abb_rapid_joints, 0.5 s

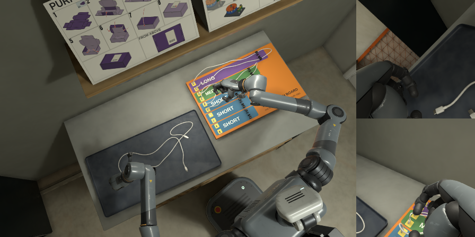R joints 24 70 -23 117 71 -52 51, 594 -214 176, -2 51 -86, 100 3 0, 13, tips 17 26 108, 26 67 109, 6 44 75, -13 40 67. L joints 39 67 -49 97 39 -95 104, 592 429 78, -7 3 -100, -34 -94 0, 9, tips 17 -28 107, 26 -65 109, 6 -44 75, -13 -40 67. Torso joints 648. Base. Camera 286 218 1508, 25 -14 -96, -63 -77 -5
T_ROB_R: MoveAbsJ [24.1,69.8,-23.2,117.0,70.5,-52.3,50.7], vmax, fine, tool0;
T_ROB_R: g_MoveTo 12.8;
T_ROB_R: Set_thumb [16.9,26.0,107.8];
T_ROB_R: Set_index [25.8,66.9,108.8];
T_ROB_R: Set_middle [5.6,43.7,74.8];
T_ROB_R: Set_ring [-13.1,40.3,66.8];
T_ROB_L: MoveAbsJ [39.3,66.6,-49.3,96.8,39.0,-95.4,104.3], vmax, fine, tool0;
T_ROB_L: g_MoveTo 9.4;
T_ROB_L: Set_thumb [17.2,-28.2,107.2];
T_ROB_L: Set_index [25.6,-64.7,108.7];
T_ROB_L: Set_middle [5.6,-43.6,75.0];
T_ROB_L: Set_ring [-13.1,-40.3,66.7];
Set_torso [648.4];
Set_base [0.0,0.0,0.0];

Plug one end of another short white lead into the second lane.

T_ROB_R: MoveAbsJ [24.1,69.9,-23.2,117.0,70.6,-52.3,50.7], vmax, fine, tool0;
T_ROB_R: g_MoveTo 13.0;
T_ROB_R: Set_thumb [17.0,25.8,107.8];
T_ROB_R: Set_index [25.6,67.0,108.8];
T_ROB_R: Set_middle [5.6,43.8,74.6];
T_ROB_R: Set_ring [-13.4,40.0,66.2];
T_ROB_L: MoveAbsJ [37.4,64.2,-51.2,93.1,35.9,-91.9,105.4], vmax, fine, tool0;
T_ROB_L: Set_thumb [17.2,-28.1,107.2];
T_ROB_L: Set_index [25.4,-65.1,109.2];
T_ROB_L: Set_middle [5.6,-43.6,75.1];
T_ROB_L: Set_ring [-13.3,-40.3,66.8];
